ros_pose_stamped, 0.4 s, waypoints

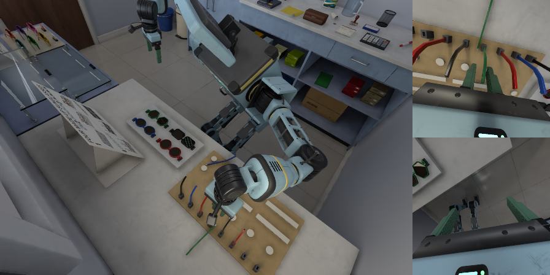R 401 -278 204, 0 0 -100, 0 -100 0, 110. L 516 517 102, 4 1 -100, 29 -96 1, 24. Base. Camera 702 662 793, -35 -49 -80, -85 52 6
right_pose: {position: {x: 0.4013, y: -0.2781, z: 0.2041}, orientation: {x: 1.000, y: 0.000, z: 0.000, w: 0.000}}
right_gripper: {position: 0.1100}
left_pose: {position: {x: 0.5156, y: 0.5171, z: 0.1018}, orientation: {x: -0.989, y: -0.145, z: -0.020, w: 0.000}}
left_gripper: {position: 0.0236}
base: {forward: 0.0000, left: 0.0000, turn_left: 0.000}

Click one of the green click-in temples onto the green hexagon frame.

right_pose: {position: {x: 0.4013, y: -0.2783, z: 0.2039}, orientation: {x: 1.000, y: 0.000, z: 0.000, w: 0.000}}
left_pose: {position: {x: 0.5477, y: 0.5267, z: 0.0884}, orientation: {x: -0.988, y: -0.150, z: -0.024, w: 0.002}}
